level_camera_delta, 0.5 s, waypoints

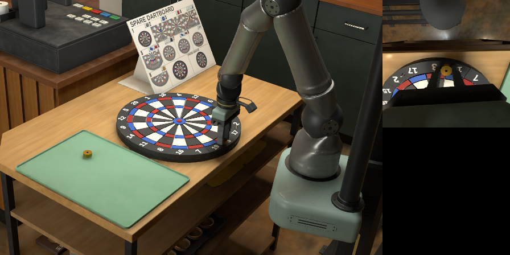R 171 976 1624, 0 100 0, -51 0 -86, 27. Base. Camera 1029, 3 50 86, 100 -7 0

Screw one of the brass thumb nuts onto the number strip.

R500502501500512500515 B500500500
